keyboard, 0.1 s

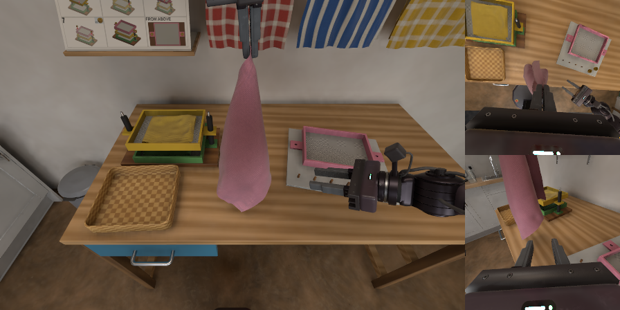R 206 404 296, -79 41 45, 50 0 87, 36. L 29 127 357, 10 98 15, 99 -11 1, 2. Base. Head 0 47. Camera 595, 0 73 68, 100 0 0

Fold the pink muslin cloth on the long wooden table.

R> a2 r1 L> a2 r1 w1 e3 x2
